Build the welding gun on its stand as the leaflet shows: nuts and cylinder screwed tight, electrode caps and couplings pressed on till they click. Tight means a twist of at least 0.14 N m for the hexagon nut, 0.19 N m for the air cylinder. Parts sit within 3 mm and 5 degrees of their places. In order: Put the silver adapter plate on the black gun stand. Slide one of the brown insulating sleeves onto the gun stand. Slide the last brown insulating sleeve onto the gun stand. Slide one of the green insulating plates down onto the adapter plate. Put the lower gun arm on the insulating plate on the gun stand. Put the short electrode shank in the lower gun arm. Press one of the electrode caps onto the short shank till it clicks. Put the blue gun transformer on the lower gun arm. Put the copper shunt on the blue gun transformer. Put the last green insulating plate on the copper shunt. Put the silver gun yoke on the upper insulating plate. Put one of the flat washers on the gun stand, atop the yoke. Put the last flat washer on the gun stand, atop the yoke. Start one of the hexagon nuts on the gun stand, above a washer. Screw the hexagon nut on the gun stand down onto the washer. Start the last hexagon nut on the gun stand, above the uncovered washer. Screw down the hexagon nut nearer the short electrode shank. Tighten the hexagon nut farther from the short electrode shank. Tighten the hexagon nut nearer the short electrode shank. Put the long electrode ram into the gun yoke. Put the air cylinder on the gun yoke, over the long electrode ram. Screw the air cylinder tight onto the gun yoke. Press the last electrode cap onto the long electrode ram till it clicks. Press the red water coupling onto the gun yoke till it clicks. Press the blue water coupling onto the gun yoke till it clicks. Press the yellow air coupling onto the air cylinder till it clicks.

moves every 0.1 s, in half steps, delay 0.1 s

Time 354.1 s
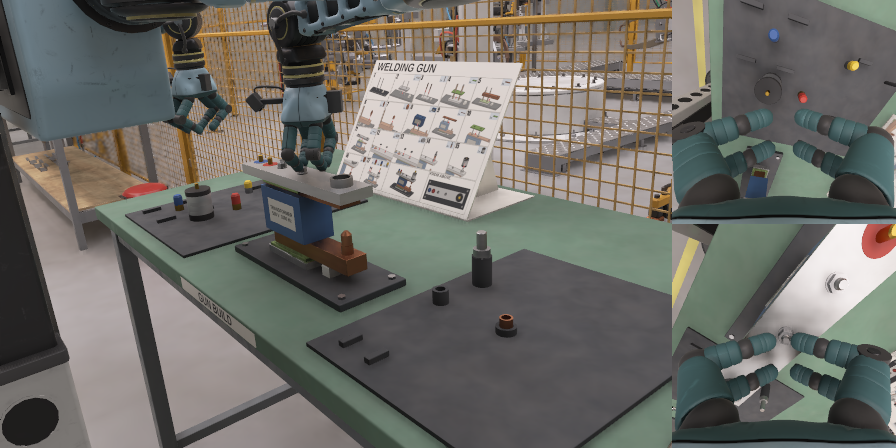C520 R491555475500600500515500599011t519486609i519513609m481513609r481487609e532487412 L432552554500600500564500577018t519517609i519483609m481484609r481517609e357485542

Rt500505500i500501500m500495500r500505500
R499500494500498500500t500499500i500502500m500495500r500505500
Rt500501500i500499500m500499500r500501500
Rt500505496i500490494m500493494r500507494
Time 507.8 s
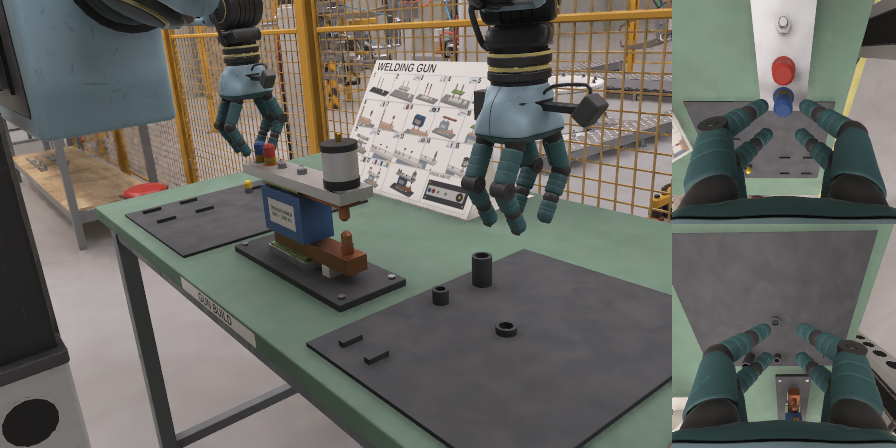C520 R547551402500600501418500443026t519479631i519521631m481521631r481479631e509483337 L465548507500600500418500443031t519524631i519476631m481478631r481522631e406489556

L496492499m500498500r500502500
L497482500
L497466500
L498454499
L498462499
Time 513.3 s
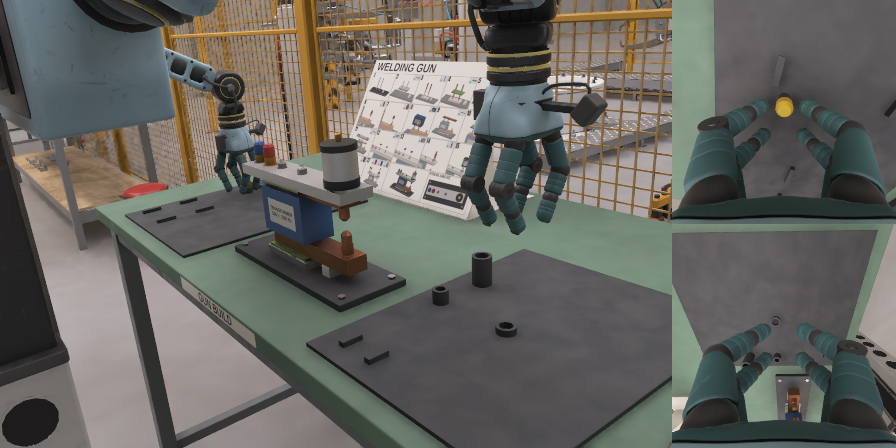C520 R547551403500600500418500443026t519479631i519521631m481521631r481479631e509483337 L443587585501600500577500436031t519524631i519476631m481476631r481523631e383495553

Lt500494500i500506500m500506500r500495500
Lt500488500i500512500m500512500r500489500
Li500512500m500512500r500489500
Lt500497499i500505499m500505499r500495499
Lt500495497i500510496m500508497r500492497
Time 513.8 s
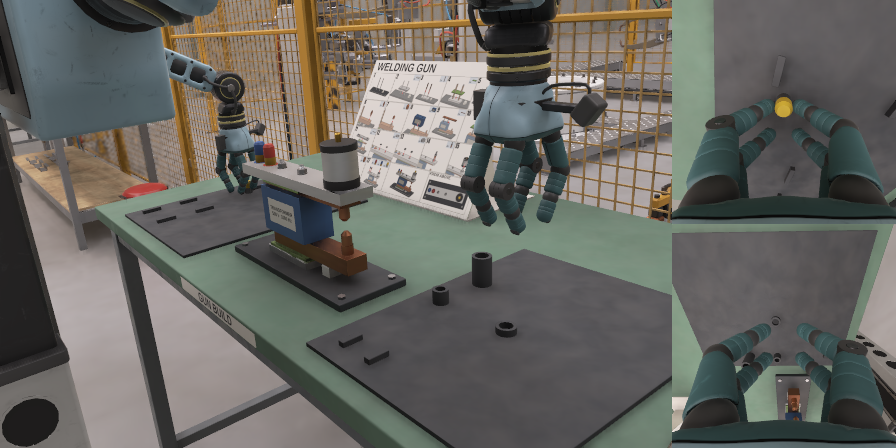C520 R547551403500600500418500443026t519479631i519521631m481521631r481479631e509483337 L443587585501600500577500436015t519515632i519484632m481485631r481515631e383495553

Lt500491495i500515493m500511494r500488494
Lr500489495
Lt500490497i500514494m500508497r500492497
Lt500491497
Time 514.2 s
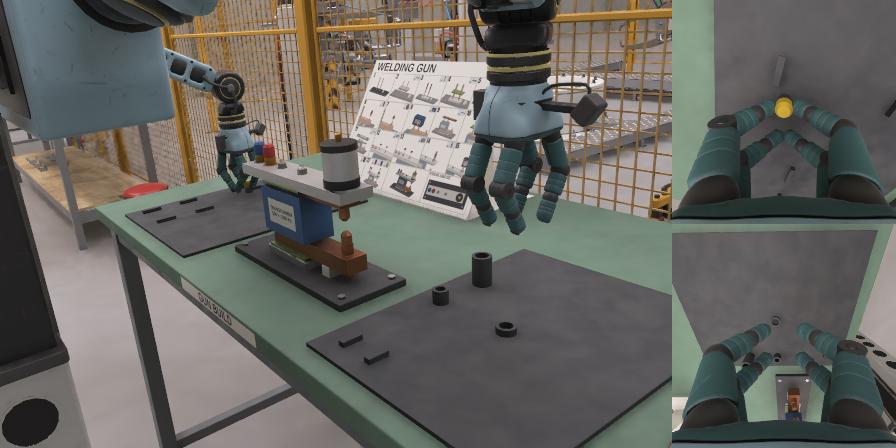C520 R547551403500600500418500443026t519479631i519521631m481521631r481479631e509483337 L443587585501600500577500436013t519514630i519485631m481493627r481506627e383495553

hold
hold
L498490499
L500478497
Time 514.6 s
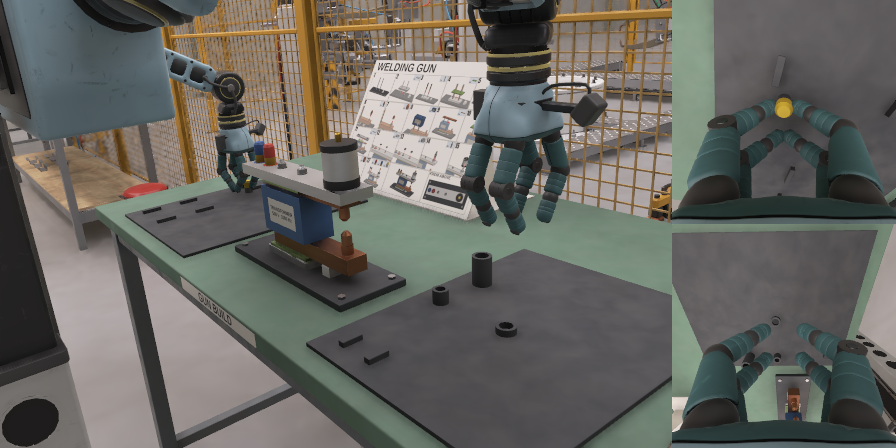C520 R547551403500600500418500443026t519479631i519521631m481521631r481479631e509483337 L443587585501600500577500436013t519514630i519485631m481494628r481506628e383495553

L499444494
L505412486500496500500
L514396463500490500500
L526398435499482502500
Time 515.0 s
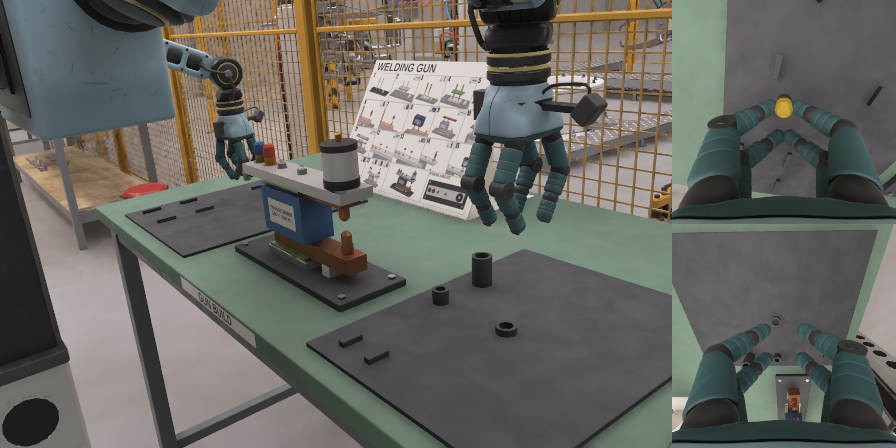C520 R547551403500600500418500443026t519479631i519521631m481521631r481479631e509483337 L443577584501600500577500437013t519514630i519485631m481494628r481506628e380492553

L542414402499474502500
L555432377499466502500
L562444360499462502500
L565448352498458499500e541496512
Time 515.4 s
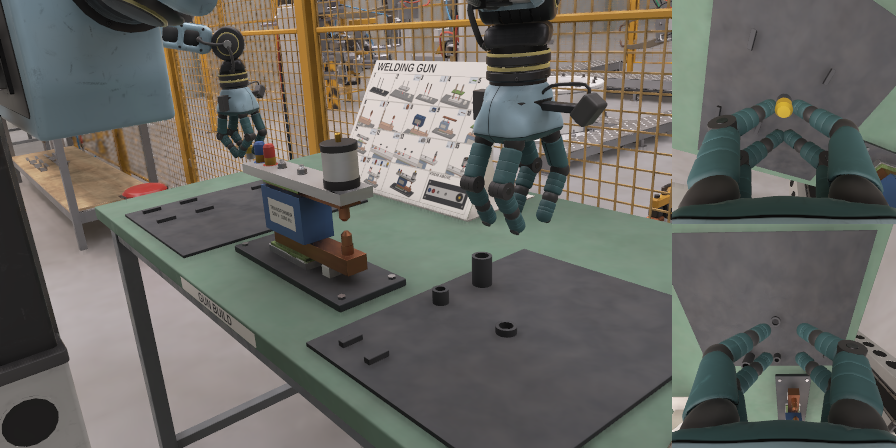C520 R547551403500600500418500443026t519479631i519521631m481521631r481479631e509483337 L451563568500600501586500450013t519514630i519485631m481494628r481506628e377489553

L566450351498458499500e556494515
L565452350497458500500
L565452350497458500500
L565452350497458500500
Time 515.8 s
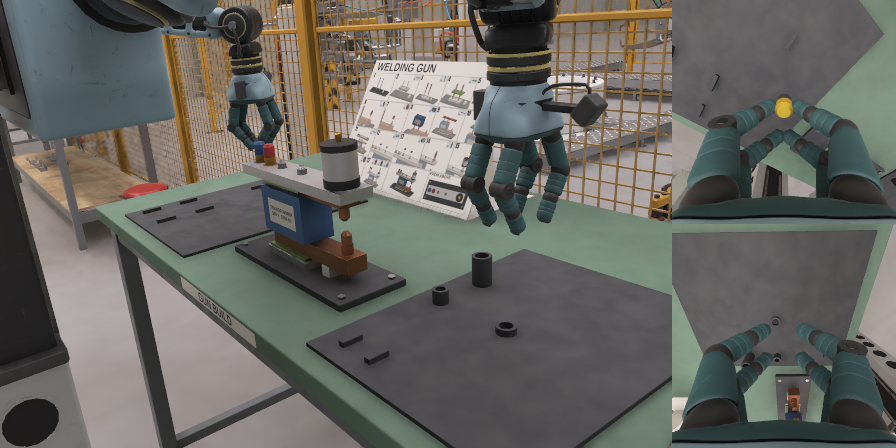C520 R547551403500600500418500443026t519479631i519521631m481521631r481479631e509483337 L462555543500600501596500472013t519514630i519485631m481494628r481506628e385488555

L565452350497458500500
L563452351497460500500
L563452351498460499500
L563450351498460499500e645488468
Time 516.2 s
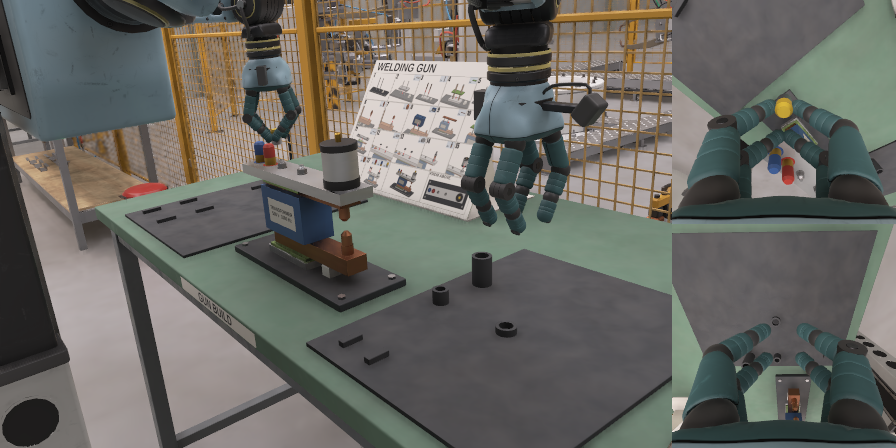C520 R547551403500600500418500443026t519479631i519521631m481521631r481479631e509483337 L474546518500600501600500496013t519514630i519485631m481494628r481506628e404489556

L563450351498458499500
L563450351497458500500
L563452351497458500500
L565452353498460499500
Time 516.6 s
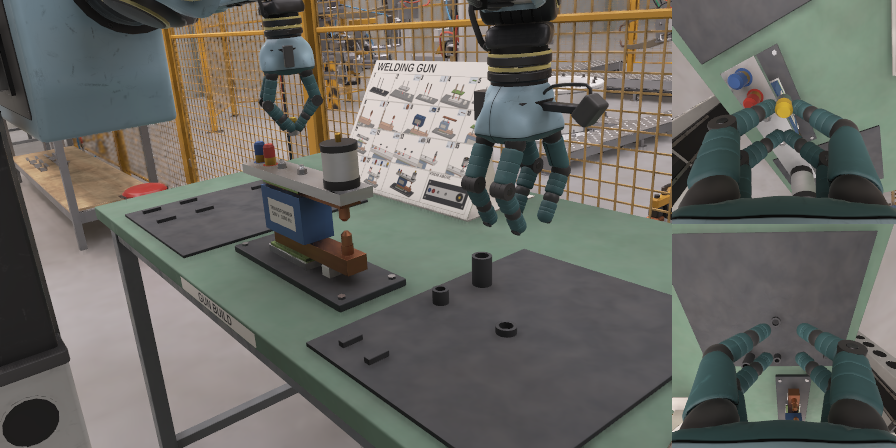C520 R547551402500600500418500443026t519479631i519521631m481521631r481479631e509483337 L485538494500600501598500520013t519514630i519485631m481494628r481506628e429487549

L562452353498460499500
L562450353498460499500
L562452353498460499500
L559458361500460497500
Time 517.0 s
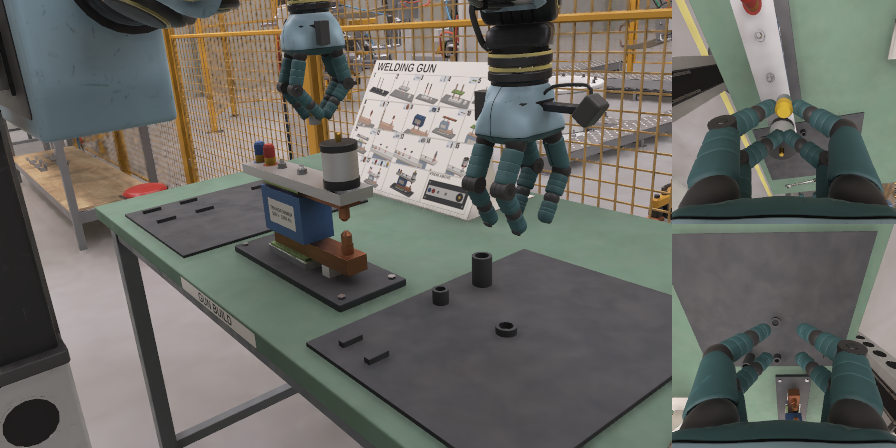C520 R547551402500600500418500443026t519479631i519521631m481521631r481479631e509483337 L496530469499600501590501543013t519514630i519485631m481494628r481506628e450483533

L543484394498470496500
L526512435498482496500
L511520471
L503514492
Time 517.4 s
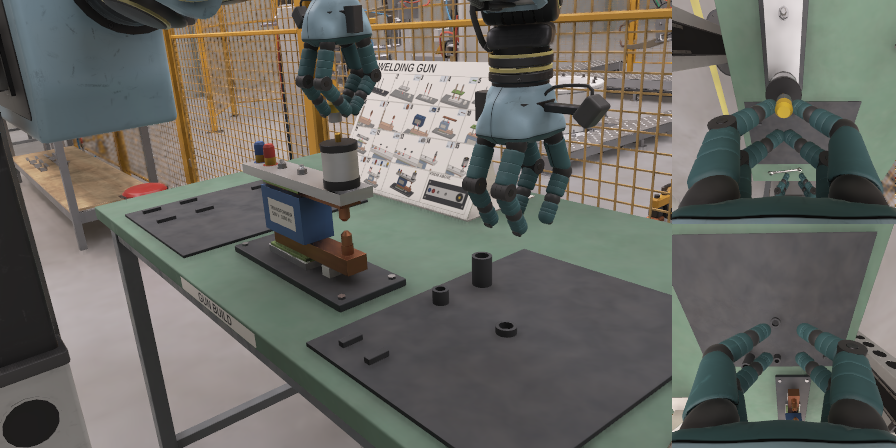C520 R547551402500600501418500443026t519479631i519521631m481521631r481479631e509483337 L504528451499600501582500557013t519514630i519485631m481494628r481506628e461480515

L498506499498498499500t500493498i500513495m500503499r500497499
L497502500t500496499i500508497m500498500r500501500
Lt500497500i500507498m500497501r500503501
Lt500496499
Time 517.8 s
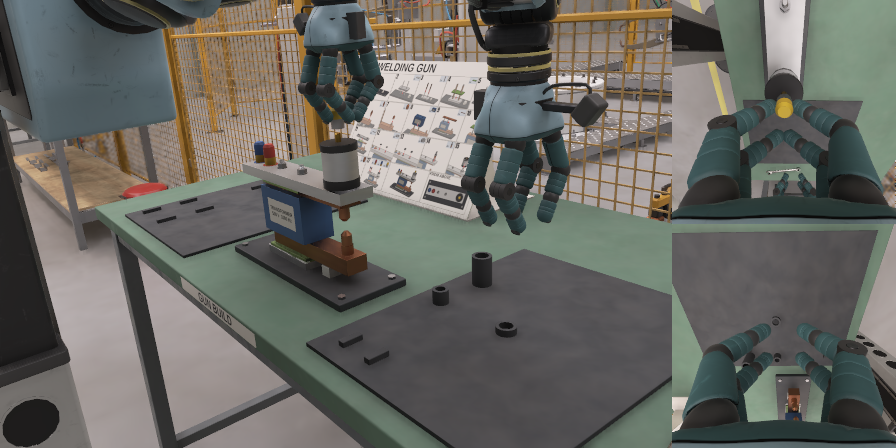C520 R547551403500600500418500443026t519479631i519521631m481521631r481479631e509483337 L504529451500600500582500558013t519515631i519485631m481493628r481507628e462481514

hold
hold
L494498505
hold
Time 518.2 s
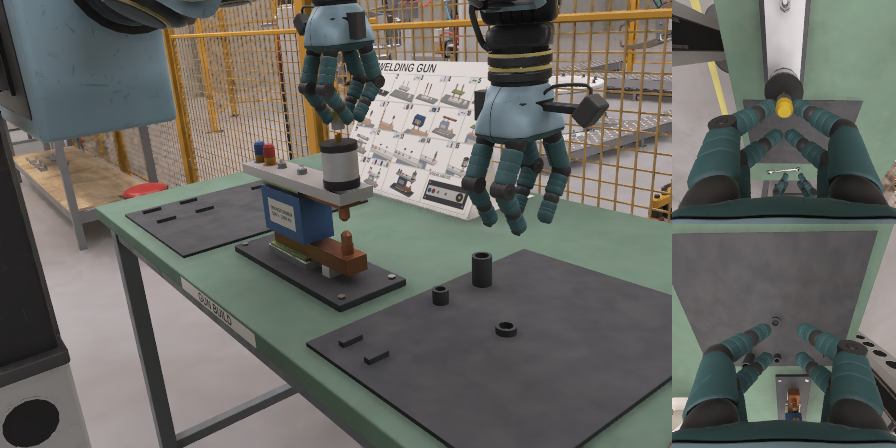C520 R547551402500600501418500443026t519479631i519521631m481521631r481479631e509483337 L504529451500600500582500558014t519515631i519485631m481491629r481509629e462481514

hold
hold
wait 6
L497506500
L496514499
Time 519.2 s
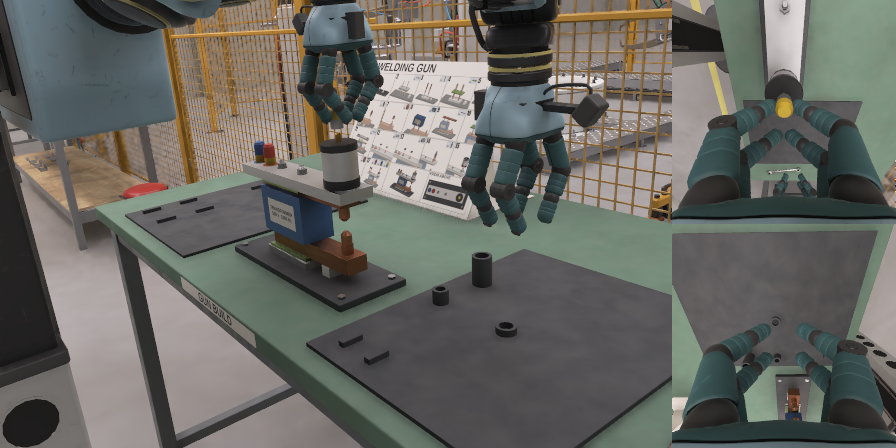C520 R547551402500600501418500443026t519479631i519521631m481521631r481479631e509483337 L504529451500600500582500558014t519515631i519485631m481491629r481509629e461481515

L496516499
L497512500
L497506500
hold
